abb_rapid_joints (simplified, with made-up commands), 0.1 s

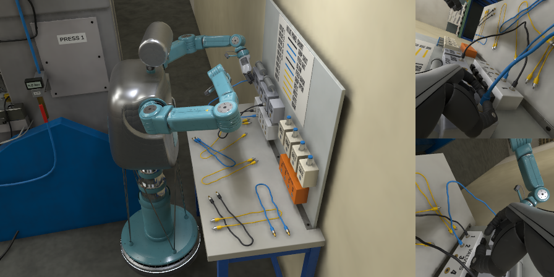R joints 109 29 -85 122 73 -58 3, 423 23 266, 50 0 -87, 0 100 0, 11, tips 17 28 107, 17 66 108, 7 43 74. L joints 90 54 -74 86 111 -65 -76, 565 240 206, 41 -4 -91, 9 100 0, 1, tips 20 -36 105, 19 -58 108, 7 -45 63. Torso joints 319. Base. Camera 118 -1546 1245, 9 79 -61, 99 -13 -2
T_ROB_R: MoveAbsJ [109.2,28.6,-85.4,122.1,73.2,-57.9,2.8], v10, fine, tool0;
T_ROB_R: g_MoveTo 11.3;
T_ROB_R: Set_thumb [17.3,28.1,106.7];
T_ROB_R: Set_index [17.5,65.8,107.8];
T_ROB_R: Set_middle [6.6,43.2,74.1];
T_ROB_L: MoveAbsJ [89.5,54.1,-73.5,86.3,111.2,-65.0,-75.8], v10, fine, tool0;
T_ROB_L: g_MoveTo 0.8;
T_ROB_L: Set_thumb [20.2,-35.7,105.0];
T_ROB_L: Set_index [19.4,-57.7,107.5];
T_ROB_L: Set_middle [6.5,-45.4,62.8];
Set_torso [318.6];
Set_base [0.0,0.0,0.0];

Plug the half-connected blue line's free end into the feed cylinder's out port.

T_ROB_R: MoveAbsJ [109.1,28.4,-85.5,121.6,73.3,-57.8,2.5], v20, fine, tool0;
T_ROB_R: g_MoveTo 11.5;
T_ROB_R: Set_thumb [17.3,28.0,106.7];
T_ROB_R: Set_index [17.4,65.7,107.7];
T_ROB_R: Set_middle [6.6,43.2,74.3];
T_ROB_L: MoveAbsJ [89.4,54.2,-73.3,85.7,111.0,-64.9,-76.2], v60, fine, tool0;
T_ROB_L: g_MoveTo 0.0;
T_ROB_L: Set_thumb [20.4,-51.2,96.7];
T_ROB_L: Set_index [21.8,-40.6,96.2];
T_ROB_L: Set_middle [6.5,-45.3,62.0];
Set_base [0.2,0.1,0.0];
